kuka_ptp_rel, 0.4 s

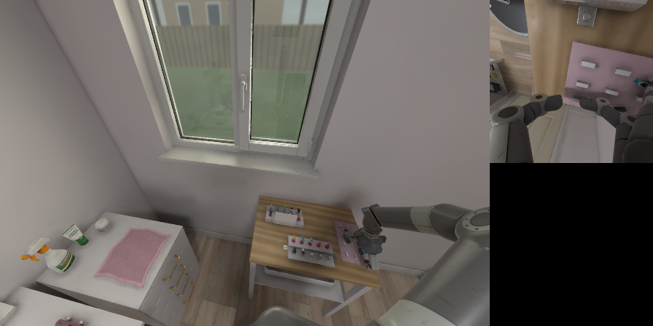R joints 42 52 30 103 -70 55 -7, 540 -232 40, -12 -21 -97, 96 24 -17, 27, tips 0 -27 158, 30 125 157, 0 24 161, -30 125 157. Torso joints 769. Base. Camera 21 187 891, 74 28 -62, 35 -94 0

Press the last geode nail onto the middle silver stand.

PTP_REL {A1 0.27, A2 0.12, A3 -0.33, A4 0.26, A5 -0.25, A6 -0.47, A7 -0.38}
